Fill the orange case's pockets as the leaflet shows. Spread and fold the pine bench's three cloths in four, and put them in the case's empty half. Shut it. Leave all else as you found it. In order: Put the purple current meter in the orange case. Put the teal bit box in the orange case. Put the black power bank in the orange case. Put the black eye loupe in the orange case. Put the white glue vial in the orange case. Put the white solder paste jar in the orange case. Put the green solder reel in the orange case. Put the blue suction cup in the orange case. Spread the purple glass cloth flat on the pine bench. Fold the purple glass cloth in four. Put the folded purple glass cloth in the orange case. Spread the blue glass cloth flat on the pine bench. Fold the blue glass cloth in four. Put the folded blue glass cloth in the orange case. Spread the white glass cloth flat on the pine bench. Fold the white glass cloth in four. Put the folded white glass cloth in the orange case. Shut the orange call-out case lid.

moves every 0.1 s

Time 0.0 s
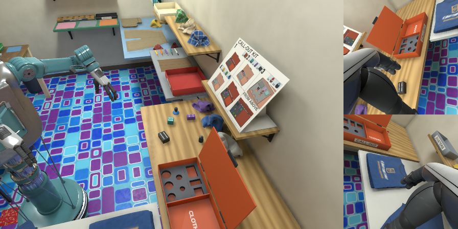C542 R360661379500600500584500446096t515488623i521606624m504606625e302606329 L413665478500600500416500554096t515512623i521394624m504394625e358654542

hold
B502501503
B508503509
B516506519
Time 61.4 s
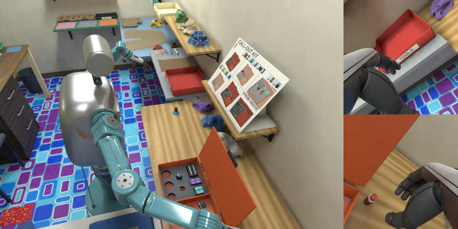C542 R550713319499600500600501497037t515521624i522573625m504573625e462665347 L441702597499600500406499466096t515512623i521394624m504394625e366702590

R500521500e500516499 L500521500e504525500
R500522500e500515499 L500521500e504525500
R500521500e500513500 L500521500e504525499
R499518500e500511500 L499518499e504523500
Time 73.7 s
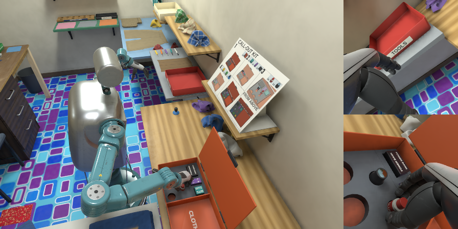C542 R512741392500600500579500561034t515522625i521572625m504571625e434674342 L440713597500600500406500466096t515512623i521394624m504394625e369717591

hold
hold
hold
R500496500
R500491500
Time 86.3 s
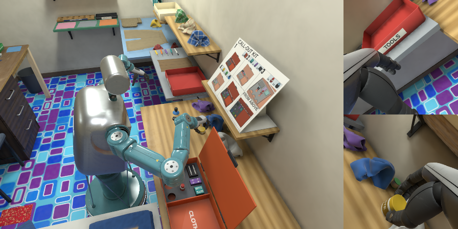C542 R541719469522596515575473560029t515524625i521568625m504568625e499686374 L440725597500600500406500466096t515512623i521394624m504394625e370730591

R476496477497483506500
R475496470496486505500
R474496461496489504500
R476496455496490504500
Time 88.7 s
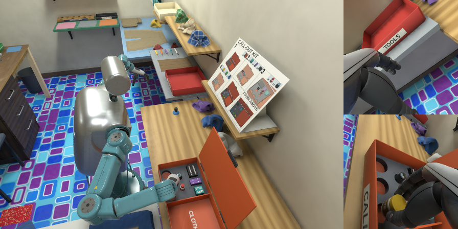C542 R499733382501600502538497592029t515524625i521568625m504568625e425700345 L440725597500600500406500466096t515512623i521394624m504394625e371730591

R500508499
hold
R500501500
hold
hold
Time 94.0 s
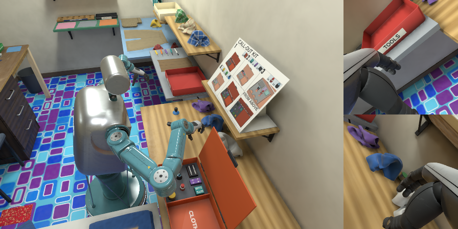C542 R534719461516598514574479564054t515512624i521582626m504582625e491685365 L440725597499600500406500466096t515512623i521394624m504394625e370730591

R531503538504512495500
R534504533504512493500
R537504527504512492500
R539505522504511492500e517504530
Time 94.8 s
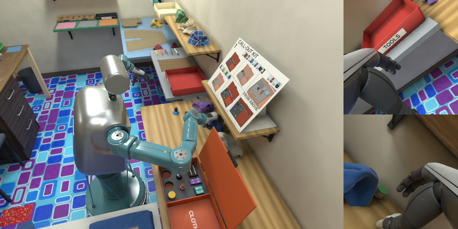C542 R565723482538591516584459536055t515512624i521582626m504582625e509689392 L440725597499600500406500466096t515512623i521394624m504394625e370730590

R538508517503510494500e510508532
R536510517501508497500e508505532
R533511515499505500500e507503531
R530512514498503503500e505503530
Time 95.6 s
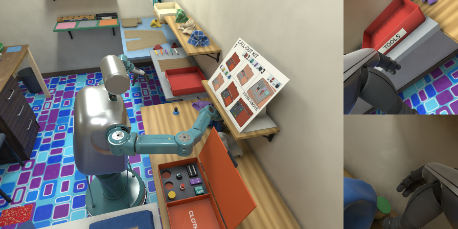C542 R589733496534594511590465525055t515512624i521582626m504582625e514693419 L440725597500600500406500466096t515512623i521394624m504394625e370730591

R518518509497501508500
R513519507497501508500
R508517504497500507500
R504516502498500506500
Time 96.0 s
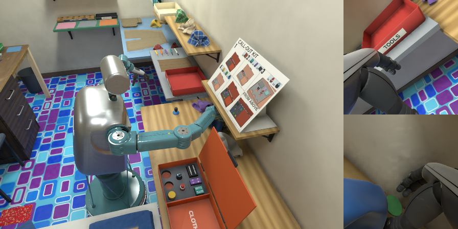C542 R593740498523597507594476526055t515512624i521582626m504582625e512695432 L440725597500600500406500466096t515512623i521394624m504394625e370730591

R503514500498500505500
R501511500499500503500
R501507500499500502500
R501504500
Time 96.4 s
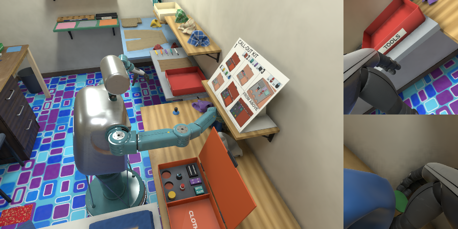C542 R594744498518598505595481526055t515512624i521582626m504581625e511697436 L440725597500600500406500466096t515512623i521394624m504394625e370730591

hold
hold
Rt500503500i500497500m500497500
Rt500506500i500495500m500495500
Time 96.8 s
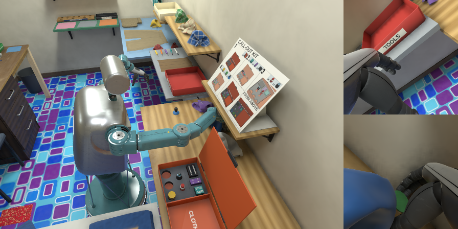C542 R594744498519598505595481526052t515513624i521580626m504580625e511697437 L440725597500600500406500466096t515512623i521394624m504394625e370730591

Ri500495500m500495500
Rt500505500i500495500m500495500
Rt500504500i500495500m500495500
Rt500504500i500494500m500495500
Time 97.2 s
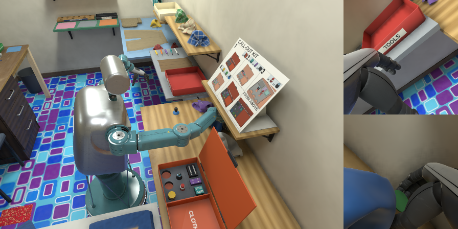C542 R594744498518598505595481526039t515519624i521574626m504573625e511697437 L440725597500600500406500466096t515512623i521394624m504394625e370730591

Rt500504500i500494500m500495500
Rt500504500i500494500m500495500
Rt500499500i500499500m500495500
Rm500498500
Rt500505499i500496499m500500499
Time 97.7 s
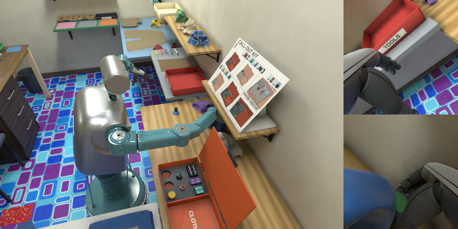C542 R594744498518598505595481526035t515519625i521570626m504568626e511697437 L440725597500600500406500466096t515512623i521394624m504394625e370730591

Rt501511498i500493498m500499499
Rt501508499i500495499m500499499
Rt501508499
Ri499495499
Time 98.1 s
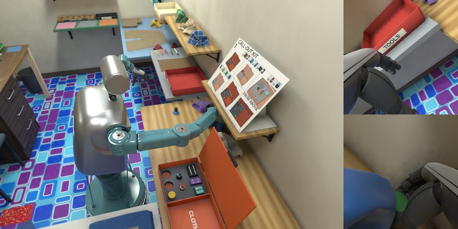C542 R594744498518598505595481526033t515521624i522569625m504569625e511697437 L440725597500600500406500466096t515512623i521394624m504394625e370730591

hold
Rm501498500
hold
R500499500t500508499i500494499
R499496499501500499500
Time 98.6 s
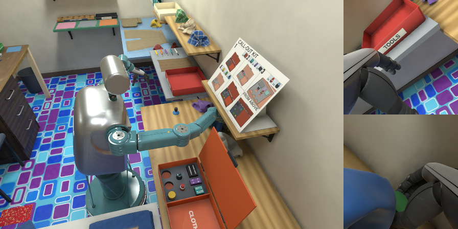C542 R594744498518598505595481526033t515521624i521569625m504569625e511697437 L440725597500600500406500466096t515512623i521394624m504394625e370730591

R498491499501500497500t501509499
R497486497501500495500t501509498m500497499
R493481495502500492500
R489477490503500490500
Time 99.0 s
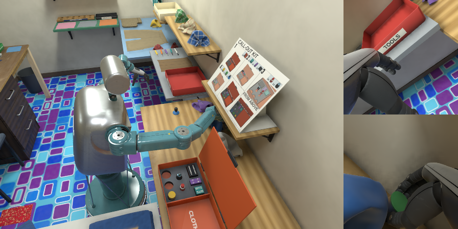C542 R593739497525596507593474526032t515521624i521569625m504569625e513695429 L440725597500600500406500466096t515512623i521394624m504394625e370730591

R482476486504499489500t501510498i499493498e504491457
R475477483504497490500t501511498e501491454
R469481482503495492500e498494454
R465484482502494494500e495496456
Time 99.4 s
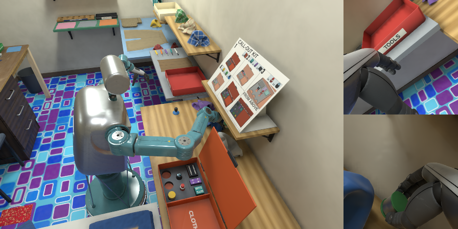C542 R584729491539591513587459527032t515521624i521569625m504569625e513692411 L440725597500600500406500466096t515512623i521394624m504394625e370730590

R463486483501493496500e493497459
R462487483501492497500e491496461
R464490483499489499500e490495463
R467493484498485502500e488492465
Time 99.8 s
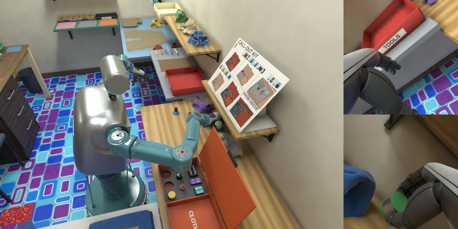C542 R568724484542589519581454537032t515521624i521569625m504569625e510690394 L440725597500600500406500466096t515512623i521394624m504394625e370730590

R470494485496483504500
R470494485496482504500
R469495485496482504500
R470495485496482504500
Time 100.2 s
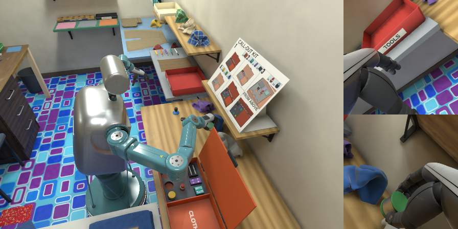C542 R555722478533591524571459558032t515521624i521569625m504569625e504687381 L440725597500600500406500466096t515512623i521394624m504394625e370730590

R470495485496482504500
R470495485497482505500
R471496484496482505500
R472496483496482504500
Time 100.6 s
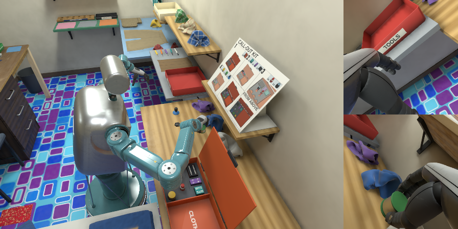C542 R542720472521594526556467576032t515521624i521569625m504569625e497684371 L440725597500600500406500466096t515512623i521394624m504394625e370730590

R473496480496482504500
R473495476496482504500
R473496470496482503500
R473496463496483502500
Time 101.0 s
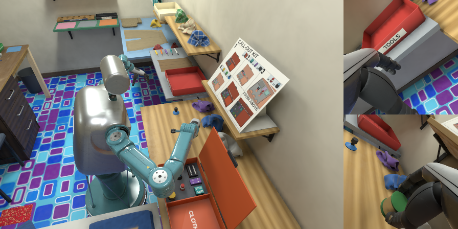C542 R530718462511596524537474589032t515521624i521569625m504569625e488685362 L440725597500600500406500466096t515512623i521394624m504394625e370730590

R474497457497483501500
R476498454497484501500
R478498454496484501500
R478498454496483501500
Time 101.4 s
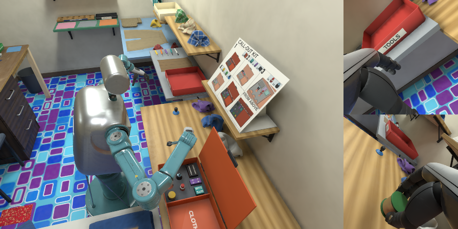C542 R519718443505598521516478596032t515522624i521569625m504569625e474688352 L440725597500600500406500466096t515512623i521394624m504394625e370730590

R478498454496483501500
R478499453496484502500
R479500453496485502500e475507489
R478501453497487501500e474510490
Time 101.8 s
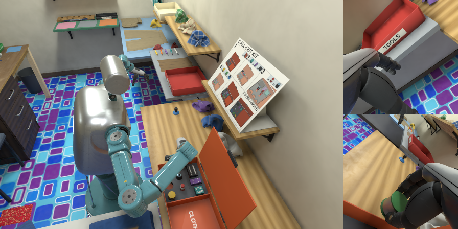C542 R509718424500599516494484599032t515522624i521569625m504569625e462690347 L440725597500600500406500466096t515512623i521394624m504394625e370730590

R478502454498491500500e469512490
R477504454e463512492
R477508456499499501500e463512494
R480514461
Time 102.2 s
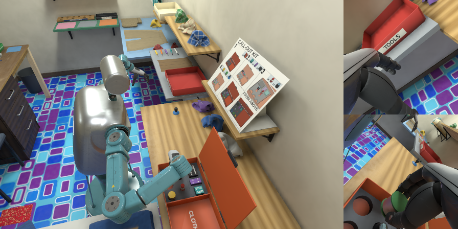C542 R500720405499599514487486598032t515522624i521569625m504569625e447695344 L440725597500600500406500466096t515512623i521394624m504394625e370730590

R486518471
R492520483
R497521492
R499522497
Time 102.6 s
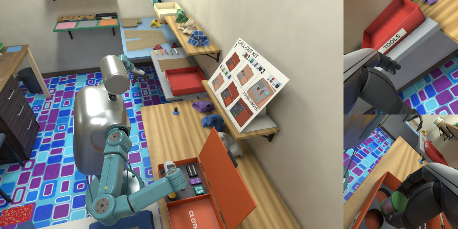C542 R495728397498599514487486598032t515522624i521569625m504569625e438698343 L440725597500600500406500466096t515512623i521394624m504394625e370730590

R500522498
R500519499
R500515499
R499510499
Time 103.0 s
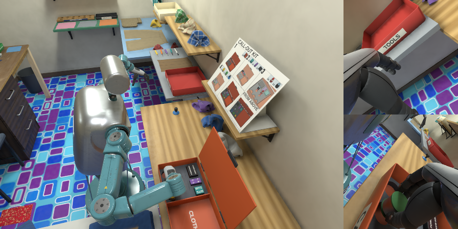C542 R495736396498599514487486598032t515522624i521569625m504569625e437698343 L440725597500600500406500466096t515512623i521394624m504394625e370730590

R500505499
R500502500
hold
hold
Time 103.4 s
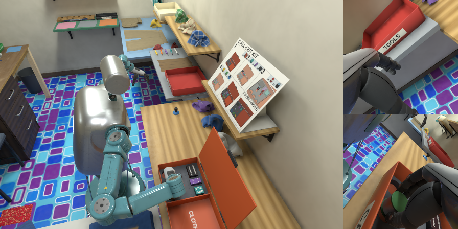C542 R495738396498599514487486598032t515522624i521569625m504569625e437698343 L440725597500600500406500466096t515512623i521394624m504394625e370730590

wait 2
R501500499
R501501499
R501502499
R500503499
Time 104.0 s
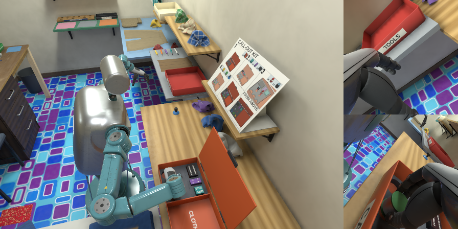C542 R495738396498599514487486598032t515522624i521569625m504569625e437698343 L440725597500600500406500466096t515512623i521394624m504394625e370730590

R500504499
R500504500
R500504500
R500504500
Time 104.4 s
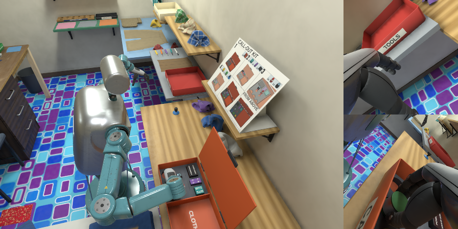C542 R495740396498599514487486598032t515522624i521569625m504569625e437698343 L440725597500600500406500466096t515512623i521394624m504394625e370730590

R500503500
hold
hold
R500500500
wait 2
Rt500505499i500497499m500498499
Rt500501500i500499500m500499500
Rt500499500i500501500m500501500
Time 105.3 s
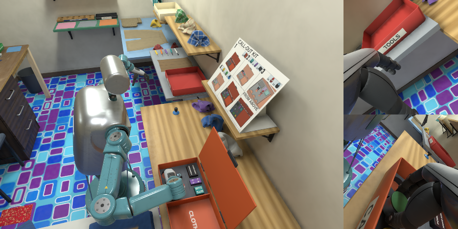C542 R495741396498599514487486598034t515520624i521569625m504569625e437698343 L440725597500600500406500466096t515512623i521394624m504394625e370730590

Rt500499500i500502500m500502500
Rt500498500i500502500m500503500
Rt500497500i500503500m500503500
Rt500494500i500507500m500508500
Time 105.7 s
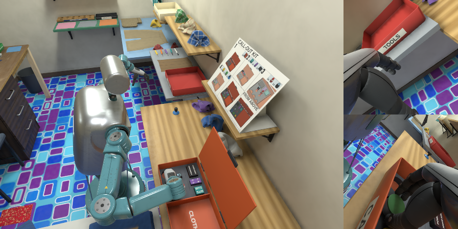C542 R495741396498599514487486598040t515518624i521573625m504572625e437698343 L440725597500600500406500466096t515512623i521394624m504394625e370730590

hold
Rt500497500i500505500
Rt501500500
hold
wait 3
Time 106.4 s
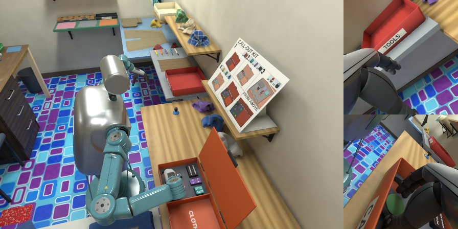C542 R495741396498599514487486598049t516515624i521579625m504579625e437698343 L440725597500600500406500466096t515512623i521394624m504394625e370730590

R500498500 L500498500500500499500
R499494500e499486498 L499493500e498494499
R499487500e499471497 L499486499e496485500
R499480499500500499500e500462496 L499480499e496477501
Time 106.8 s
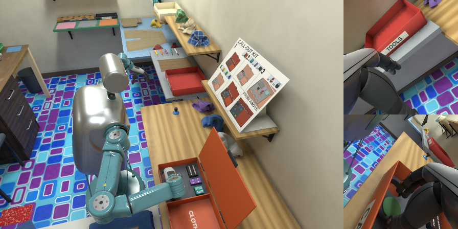C542 R495737396498599514487486598049t516515624i521579625m504579625e437692343 L440720597501600500406501466096t515512623i521394624m504394625e370727590

R500475499t499500500e500463497 L499475500e497473502
R500472500e501464497 L500472500e497470503
R500473500e501466497 L500473500e496471502
R500475500e501468498 L500475500e495473501
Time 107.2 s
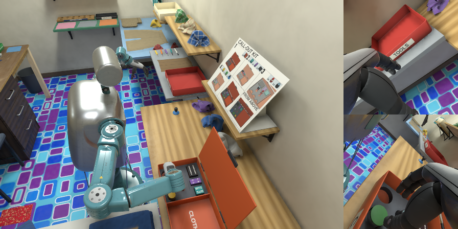C542 R495725395499599514487486598049t515515624i521579625m504579625e437677341 L440709597500600500406500466096t515512623i521394624m504394625e368715592

R500477500e501471498 L500477500e495474500
R500477500e501472498 L500477500e495474500
R500477500e501472498 L500478500e495475500
R500478500e501473499 L500477500e496475500
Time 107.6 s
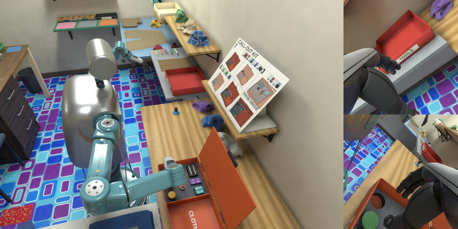C542 R495716395499599514487486598049t515515624i521579625m504579625e437665340 L440700597500600500406500466096t515512623i521394624m504394625e367704592

R500478501e502473499 L500478500e496475500
R501479500e502474499 L501479500e496476500
R501479500e502475499 L501480500e497476500
R500480500e502474499 L501480500e497477500
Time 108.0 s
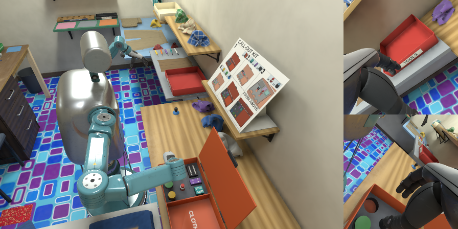C542 R495707396499599514487486598049t515515624i521579625m504579625e438654340 L440691597500600500406500466096t515512623i521394624m504394625e365693592

R500484500e503474499 L500483501e496480498
R500490500500500501500e504479500 L500490500e497486497
Re502488500 L501497500
hold
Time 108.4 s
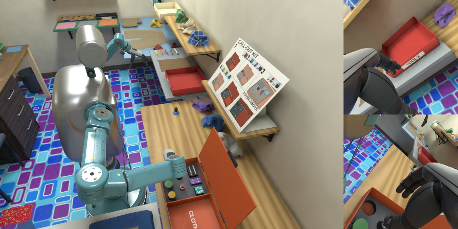C542 R495703396498599514487486598049t515515624i521579625m504579625e439646340 L440687597500600500406500466096t515512623i521394624m504394625e364687591

hold
R500499500
hold
hold
R500500505
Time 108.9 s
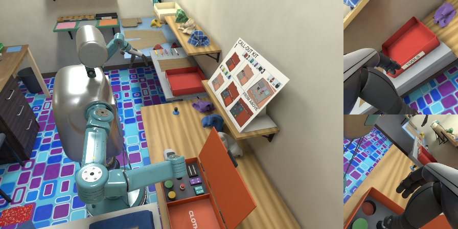C542 R495703396498599514487486598049t515515624i521579625m504579625e439646340 L440687597500600500406500466096t515512623i521394624m504394625e364687591

R501501512500501500500
R501503524499503500500
R501505536498506500500t500501500
R501506545498507500500
